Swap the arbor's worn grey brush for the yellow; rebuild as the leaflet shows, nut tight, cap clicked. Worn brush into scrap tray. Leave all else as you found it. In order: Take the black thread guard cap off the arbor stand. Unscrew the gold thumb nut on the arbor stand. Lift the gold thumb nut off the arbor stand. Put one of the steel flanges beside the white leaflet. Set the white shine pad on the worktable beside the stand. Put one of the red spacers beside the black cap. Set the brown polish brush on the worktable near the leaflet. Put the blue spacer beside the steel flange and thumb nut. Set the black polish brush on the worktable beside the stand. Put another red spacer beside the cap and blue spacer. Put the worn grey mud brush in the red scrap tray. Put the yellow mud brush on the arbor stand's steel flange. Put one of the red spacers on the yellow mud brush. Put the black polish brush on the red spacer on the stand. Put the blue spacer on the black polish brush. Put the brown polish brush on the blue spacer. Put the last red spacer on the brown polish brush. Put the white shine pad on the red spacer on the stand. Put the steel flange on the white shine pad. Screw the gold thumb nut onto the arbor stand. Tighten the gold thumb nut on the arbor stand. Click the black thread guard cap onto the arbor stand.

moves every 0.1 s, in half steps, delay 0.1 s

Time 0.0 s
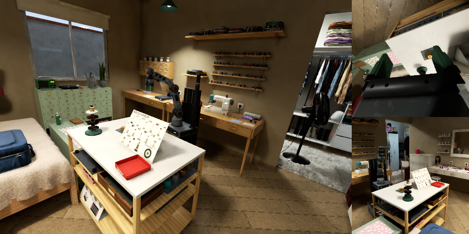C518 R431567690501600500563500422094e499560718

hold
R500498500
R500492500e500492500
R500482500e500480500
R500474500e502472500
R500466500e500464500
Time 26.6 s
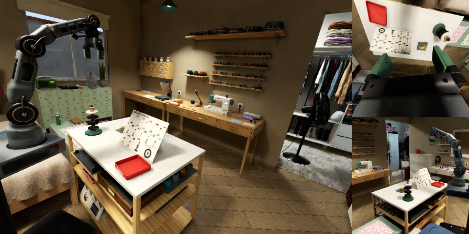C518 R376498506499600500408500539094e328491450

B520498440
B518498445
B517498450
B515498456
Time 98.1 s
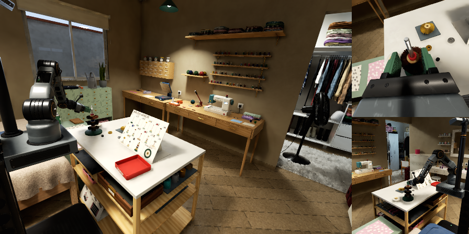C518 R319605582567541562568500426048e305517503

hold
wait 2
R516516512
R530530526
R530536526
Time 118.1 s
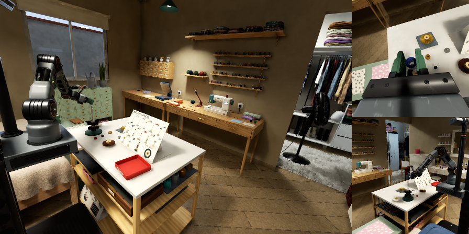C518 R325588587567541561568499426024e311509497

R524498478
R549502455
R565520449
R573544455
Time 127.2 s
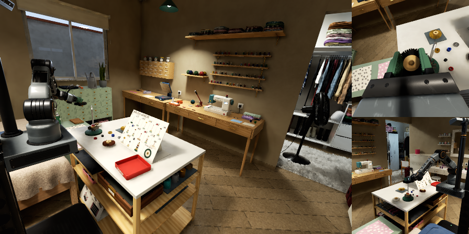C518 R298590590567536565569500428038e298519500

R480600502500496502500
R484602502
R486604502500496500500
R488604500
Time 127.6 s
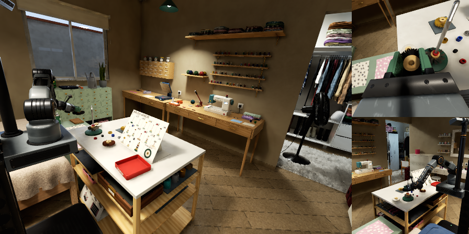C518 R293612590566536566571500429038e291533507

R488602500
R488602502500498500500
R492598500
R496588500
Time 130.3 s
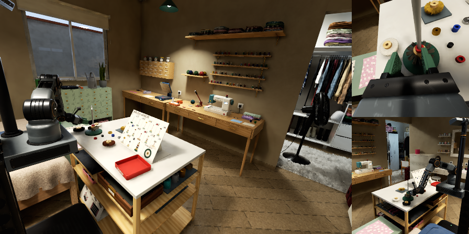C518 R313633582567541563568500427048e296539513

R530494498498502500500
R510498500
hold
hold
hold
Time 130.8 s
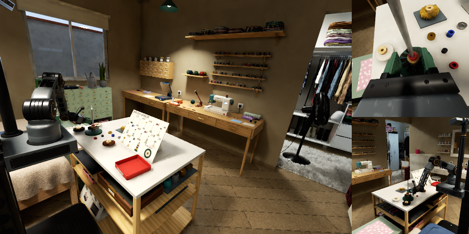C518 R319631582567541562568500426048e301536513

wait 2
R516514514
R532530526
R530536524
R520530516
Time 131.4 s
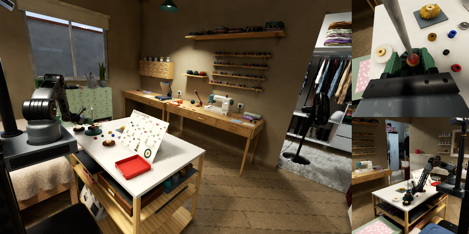C518 R322635585567542562568500426048e303540516

R510518508
hold
hold
R500500498500500500467
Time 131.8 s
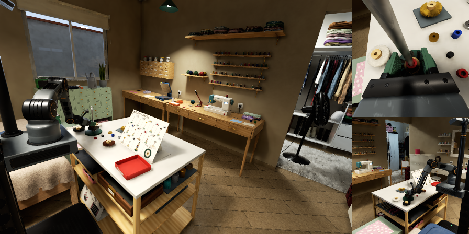C518 R325639587567541562568500426048e304544518

R500500500
hold
hold
hold
hold
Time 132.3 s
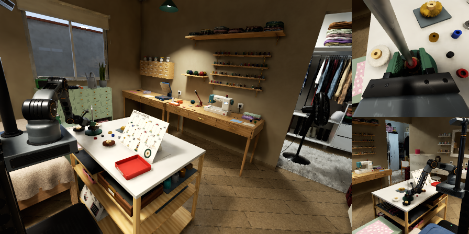C518 R325639587567541562568500426036e304544518

hold
hold
hold
hold
R500466500
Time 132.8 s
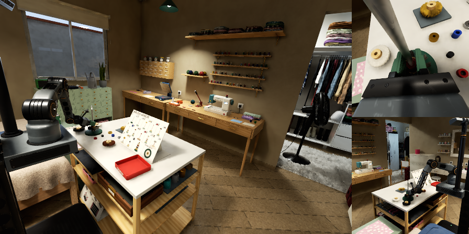C518 R325639587567541562568500426024e304544518

R500432500
R500410498
R500400500
R500394500
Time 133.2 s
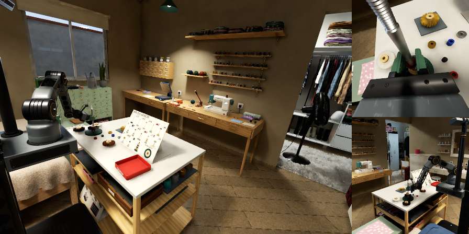C518 R325623587567542562568500427024e306533514

R502392500
R502394500
R502398500
R500414500
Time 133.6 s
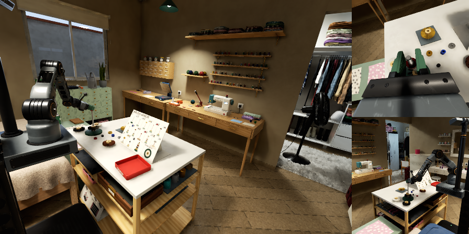C518 R325600587567542562568500427024e309517504

R500436500
R500466500
hold
hold
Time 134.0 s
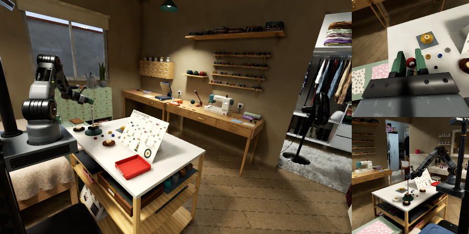C518 R325588587567542562568500426024e311510497

hold
R530500482
R560500463
R581500451
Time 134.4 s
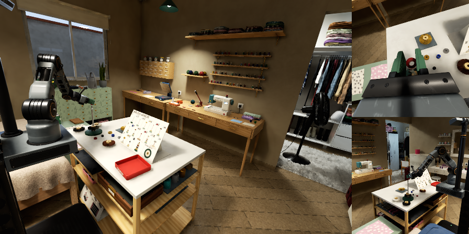C518 R329588584567541562568500427024e312509497

R589506445
R589528447
R581550451500500500500
R565574461
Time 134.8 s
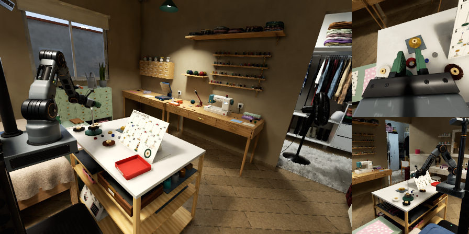C518 R348593573567542562568500427024e321503492

R548590469
R534600478
R526604484
R524606484
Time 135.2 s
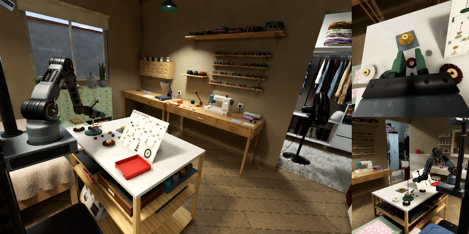C518 R358613566567541562568500427024e326511502

R522606484500498500500
R522608486
R520606488
R514602490
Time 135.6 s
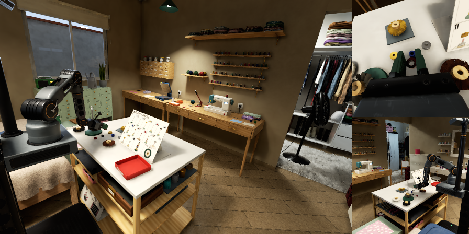C518 R363637563566541562568500427024e329530516

R508594492
R504570496
R500542498
R500518500
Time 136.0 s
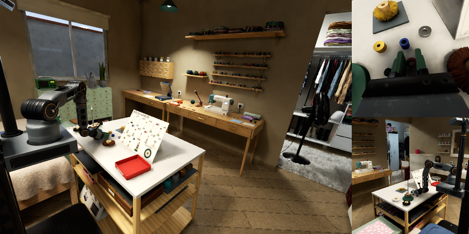C518 R365655562566541562568500427024e331549523

hold
R500504500
hold
R500504500500500502520
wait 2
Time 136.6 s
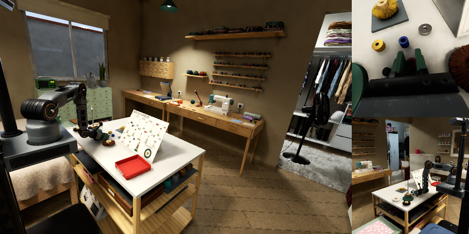C518 R365656562566541563568500427024e331551523

R500504500498500500500
hold
hold
hold
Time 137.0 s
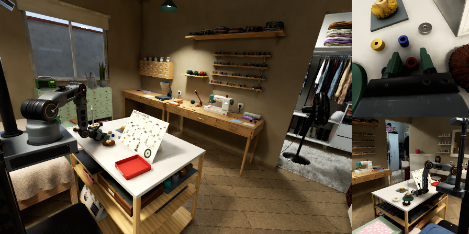C518 R365657562566541562568500427044e331551524

hold
R486474486
R468448470500500500516
R451440455
R439442447502500500500
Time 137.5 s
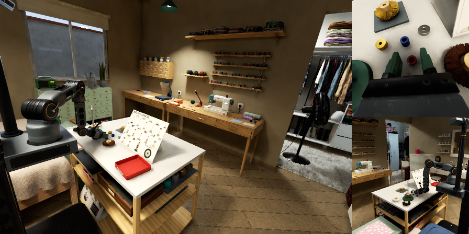C518 R361651558566541562569500427044e328545522

R433442443502500498500
R429444445
R422448461502502498500
R418452485502502498500
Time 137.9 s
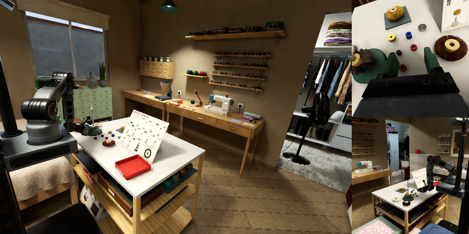C518 R347638547566540563569500427060e313533516

R422468527502502498500
R431484565502502498500
R445500587
R457510595502500498500
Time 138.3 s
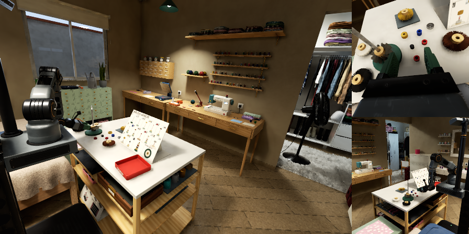C518 R330630552568538563568500426060e301527509

R463512600
R467512596
R473510580500498498500
R479508558
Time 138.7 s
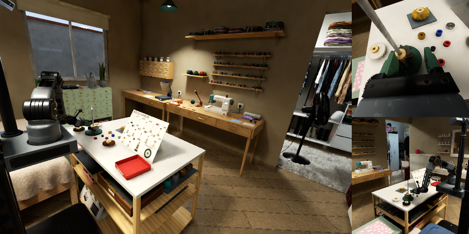C518 R321633573569537563567500426060e300536513

R490504532502500500500
R498500512
R500500502
hold
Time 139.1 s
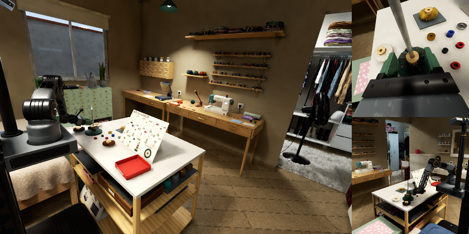C518 R319634582569536563567500426060e299540514

hold
hold
hold
R516516514
R530532526
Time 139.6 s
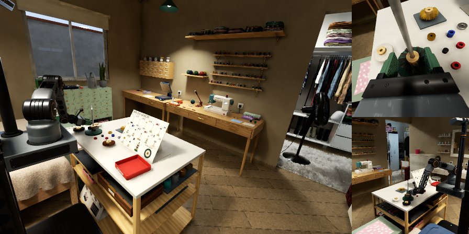C518 R319634582569536563568500426060e299540514

R530538526
R520532518
R510518508
hold
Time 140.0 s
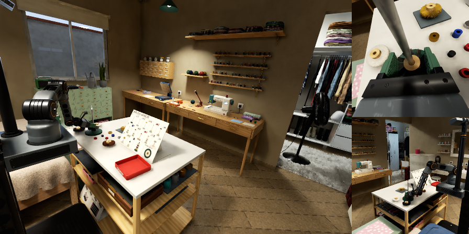C518 R325642587569536563567500426060e303548518

hold
R500500498500500500469
R500500500
hold
hold
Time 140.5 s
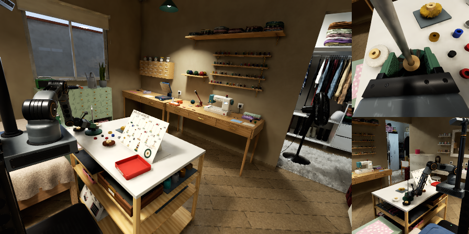C518 R325642587569536563567500426057e303549519

hold
hold
hold
hold
R500468500
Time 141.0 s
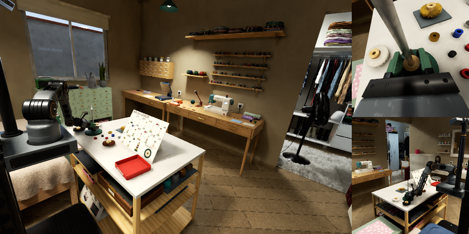C518 R325642587569536563567500426038e303549519

R500436500
R500414498
R500402500
R500396500
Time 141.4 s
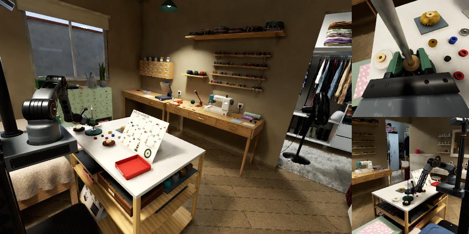C518 R325630587569536563568500426038e304538516

R500398500
R500398500
R500398500
R500398500
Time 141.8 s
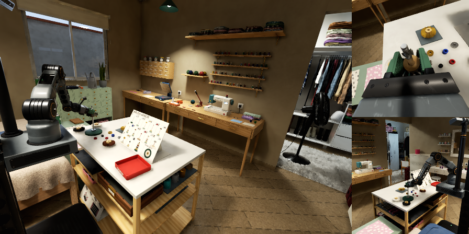C518 R325607587569536563568500426038e307522507

R500402500
R500418500
R502440500
R502468500
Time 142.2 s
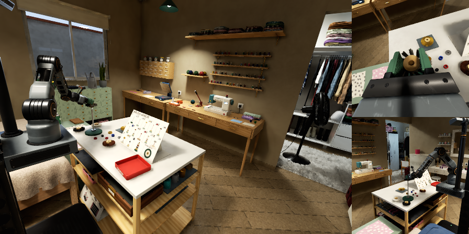C518 R324586587569536563568500426038e311510497

hold
R500500500
hold
R504500496
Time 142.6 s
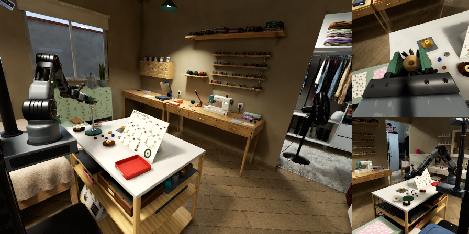C518 R325582587569536563567500426038e311508496

R524498478500504500500
R547498457500510502500
R565504439500516502500
R573516429498518502500
